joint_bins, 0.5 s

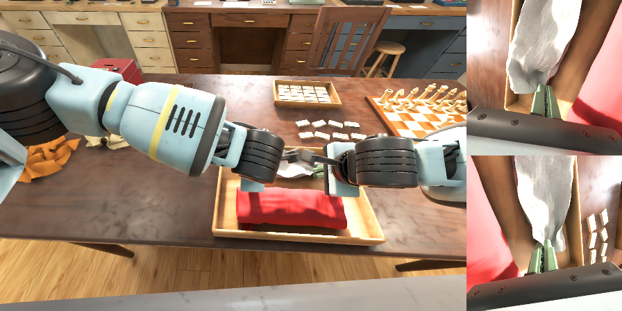R joints 127 61 -106 138 52 -77 -1, 463 -247 26, 48 -3 -88, 88 -8 48, 3. L joints 134 3 -109 106 65 -75 15, 483 -61 26, 47 -5 -88, -88 9 -47, 2. Torso joints 292. Base. Head -3 52. Camera 224 -4 425, 61 -3 -79, -5 -100 0

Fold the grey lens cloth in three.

127 128 128 129 128 127 128 1 127 128 127 130 126 127 131 4 128 128 128 128 128 128
